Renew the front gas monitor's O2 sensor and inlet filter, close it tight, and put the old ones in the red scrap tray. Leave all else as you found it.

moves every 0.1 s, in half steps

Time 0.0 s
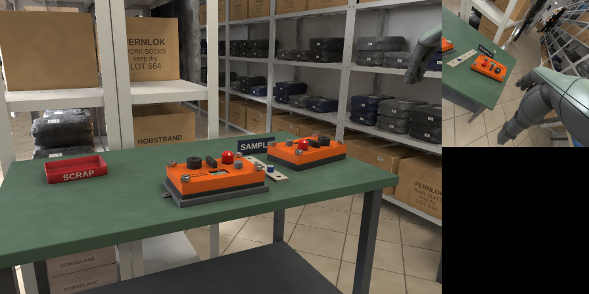C516 R632521474500600500466500594115t519487648i527625649m505626650r484626645e604513391

hold
Rm500498500
Ri497500500m500477498r500488501
Ri495500500m501448482r500451492
Ri493500499m502436455r502430465
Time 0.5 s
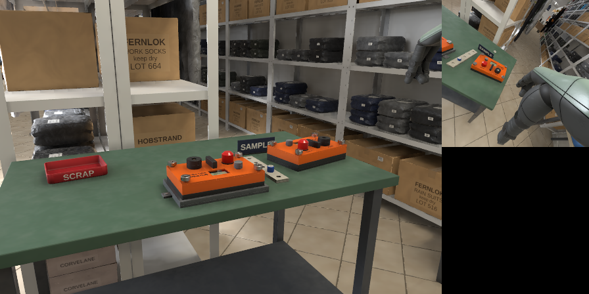C516 R632521474500600500466500594098t519487648i523624649m506585640r483591643e604513391

Rm502454450r503441438
Rm502480465r504473445
Rm501496486
Rm500498492r500500491
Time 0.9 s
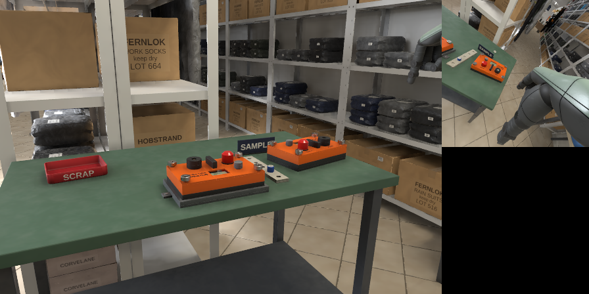C516 R632521474500600500466500594081t520487647i520621650m508553595r487548581e604513391

Ri500501500m500500494
R484502502t500503501i500497500
R463506507500498500500t500507501i500494500
R436512512500496500500t500510501i500491500
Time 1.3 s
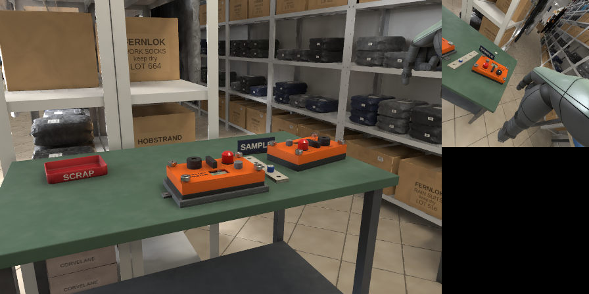C516 R626522475500600500465500594073t520492649i520615650m508553590r487548580e602514391

R413518515500496500500t500511500i500490500
R403520518500494500500t500510500i500490500
R400518519500494500500t500510500i500490500
R400518519500494500500t500511500i500490500
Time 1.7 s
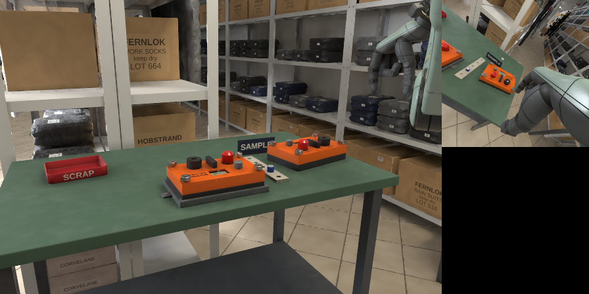C516 R605526479500600500461500592053t520505649i520603650m508553590r487548580e591522393

R401518517500494500500t500511500i500489500
R401518517499494502500t500511500i500489500
R400518519499494502500t500510500i500489500
R400520519500494500500t500510500i500489500
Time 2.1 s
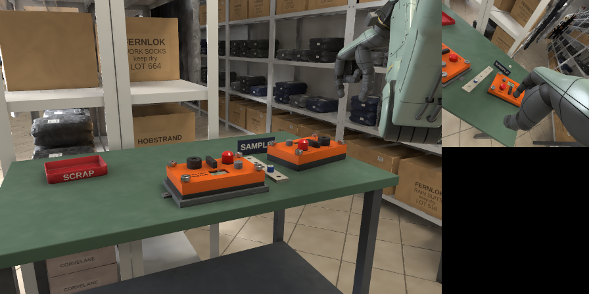C516 R582531483500600500457500590033t520519649i520589650m508553590r487548580e578526394

R403518518500494500500t500510500i500495500
R401518517t500510500i500495500
R401518517502494501500t500504499i500493499
R401518517502494501500t501518495i503476494m500500497r500500497
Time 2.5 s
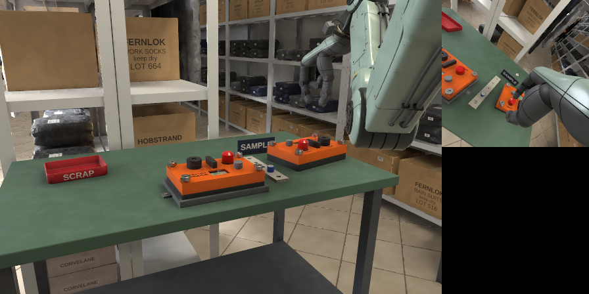C516 R560535487500600500453500588018t520529648i520580650m508553589r487548580e567529395

R403520518499494502500t500501500i500499500m500500501r499500500
R403520518500494500500t500502500i500499500m500500501r500500501
R400518519502494501500t499494503i498512503
R401518517500494500500t500497501
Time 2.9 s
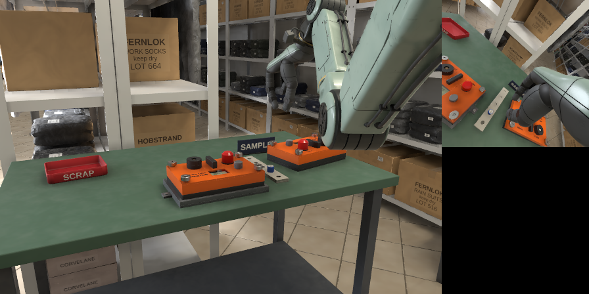C516 R538539491500600500450500586015t519532649i521578650m508553590r487548580e555530396

R403518518500494500500
R410516517502496501500
R421514515502496501500
R433512513
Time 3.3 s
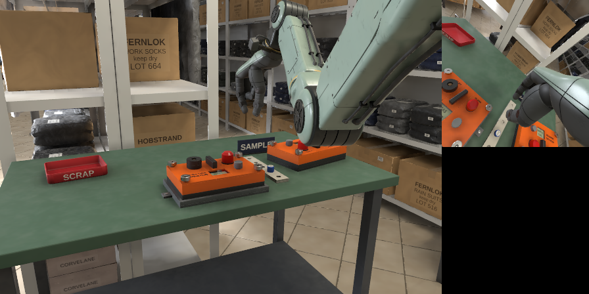C516 R519543495501600499447501584017t520530649i520581650m508553590r487548580e545529398

R444510511501498503500
R463506507501498503500
R484502502
hold
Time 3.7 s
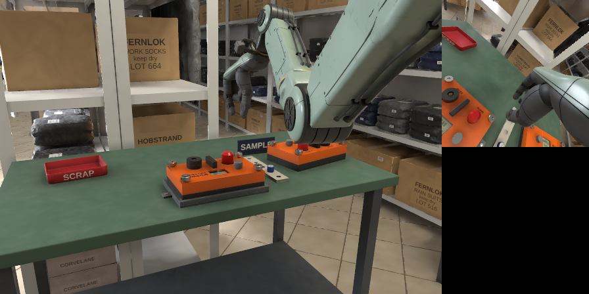C516 R512544496500600500446500584017t520530649i520581650m508553590r487548580e541528398

hold
hold
hold
hold
R503514497500514500500t500501500i500499500
